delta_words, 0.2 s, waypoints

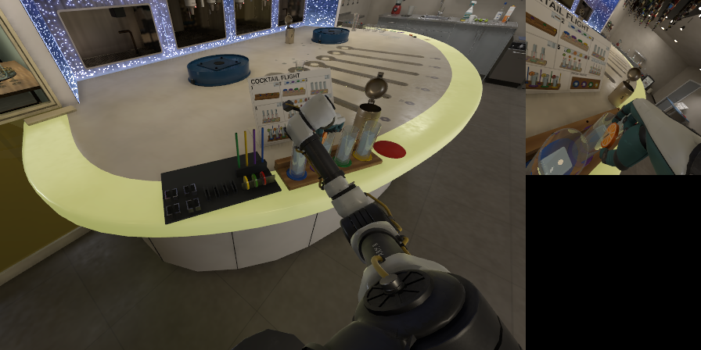R 214 421 667, 14 97 21, 53 -26 81, 32, tips 15 15 124, 15 78 126, 7 45 62, -10 43 55, -22 42 50. Base. Head -35 41. Camera 595, 0 67 74, 100 0 0

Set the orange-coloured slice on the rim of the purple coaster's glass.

R right 0 open 9t500492500i500508500m500499503r500499502l500499501 B500500500 E501500
